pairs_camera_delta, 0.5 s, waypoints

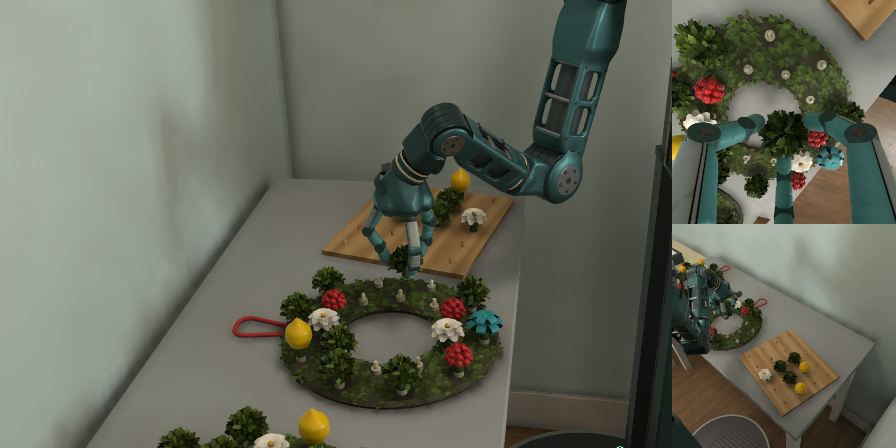R 116 55 1446, 7 88 46, 95 9 -31, 51, tips 0 -33 152, 29 17 152, -29 17 152. Base. Camera 1695, -7 -89 -45

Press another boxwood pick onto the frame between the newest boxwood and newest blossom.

position x=+5 y=+67 z=-134 rotation rx=-2.3 ry=-26.4 rz=-13.5 grip=-15 thumb thumb_x=+0 thumb_y=+25 thumb_z=-11 index index_x=-32 index_y=-18 index_z=-17 middle middle_x=+32 middle_y=-18 middle_z=-17 | base forward=+0 left=+0 turn_left=+0.0
